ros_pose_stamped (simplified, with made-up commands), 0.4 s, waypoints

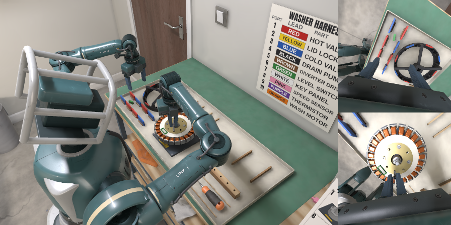R 400 91 134, -1 1 -100, 92 -39 -1, 9. L 403 409 154, -1 -1 -100, 97 25 -1, 80. Base. Camera 19 -561 878, 36 65 -67, 83 -55 -7
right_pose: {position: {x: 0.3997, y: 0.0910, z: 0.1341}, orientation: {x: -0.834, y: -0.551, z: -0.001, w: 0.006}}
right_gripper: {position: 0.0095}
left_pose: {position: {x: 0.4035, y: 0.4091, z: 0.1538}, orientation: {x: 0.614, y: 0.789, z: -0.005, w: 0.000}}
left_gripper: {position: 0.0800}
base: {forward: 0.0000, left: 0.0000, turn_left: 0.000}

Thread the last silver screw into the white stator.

right_pose: {position: {x: 0.3996, y: 0.0910, z: 0.1296}, orientation: {x: -0.835, y: -0.550, z: 0.006, w: 0.007}}
right_gripper: {position: 0.0005}
left_pose: {position: {x: 0.4036, y: 0.4092, z: 0.1537}, orientation: {x: 0.614, y: 0.789, z: -0.005, w: 0.000}}
base: {forward: -0.0001, left: 0.0002, turn_left: 0.000}
